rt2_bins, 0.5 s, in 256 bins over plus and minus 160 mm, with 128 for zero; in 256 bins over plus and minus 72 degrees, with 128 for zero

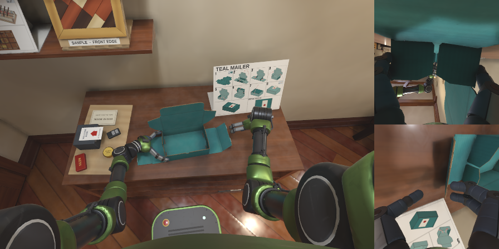R 529 -324 79, 19 47 -87, -17 88 44, 47, tips 0 -33 130, 12 31 131, -12 31 131. L 505 61 43, 3 -91 -41, 100 3 -1, 126, tips 0 84 139, 12 -85 139, -12 -88 137. Base. Camera 99 -8 960, 49 -6 -87, -11 -99 0

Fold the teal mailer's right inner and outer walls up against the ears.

0 130 151 130 154 128 134 112 128 120 140 128 138 141 128 138 141 128 128 128 128 128 128 0 128 149 121 128 92 118 128 120 125 128 128 128
